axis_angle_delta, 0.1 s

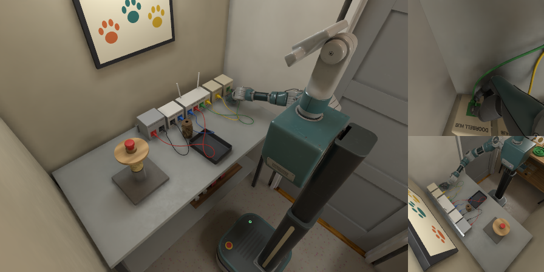R 676 -455 44, 79 -61 -6, 5 16 -99, 1, tips 12 35 125, 16 58 126, 6 45 63, -10 43 55, -22 42 50. Base. Camera -91 598 961, 48 -49 -73, -70 -71 2

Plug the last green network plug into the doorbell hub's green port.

position: 0.1 0.0 0.0; rotation: -0.85 -0.07 0.52 2.1; gripper: 0.0; thumb: 0.4 1.2 -0.4; index: 0.2 -1.2 -0.4; middle: 0.0 0.0 0.0; ring: 0.0 0.0 0.0; little: 0.1 -0.1 0.1
base: 0.0 0.0 0.0
